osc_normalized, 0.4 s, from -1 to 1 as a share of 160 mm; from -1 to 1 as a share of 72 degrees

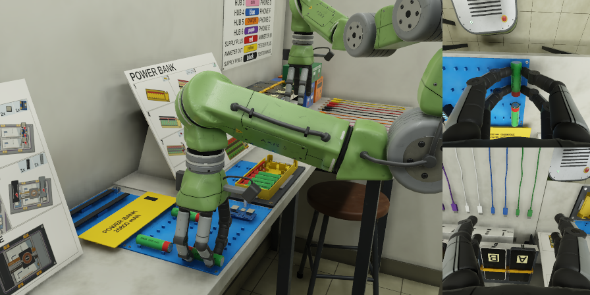R 327 -514 144, 0 0 -100, 0 100 0, 126, tips 18 -74 147, 18 74 147, -18 74 147, -18 -75 146. L 356 198 17, 0 0 -100, 11 99 0, 13, tips 19 14 146, 18 -15 146, -18 -15 146, -18 14 146. Base. Camera 127 829 420, 29 -90 -31, -95 -32 3

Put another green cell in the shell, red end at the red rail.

[0.000, 0.000, 0.000, 0.000, 0.000, 0.000, -1.00, 0.000, 0.000, 0.000, 0.000, 0.000, 0.000, 0.000, 0.000, 0.000, 0.000, 0.000, 0.000, -0.002, -0.047, 0.139, 0.007, -0.001, 0.000, 1.00, 0.000, 0.000, 0.000, 0.000, 0.011, -0.008, 0.000, 0.000, 0.000, 0.000, 0.000, 0.000, 0.000, 0.000, 0.000]
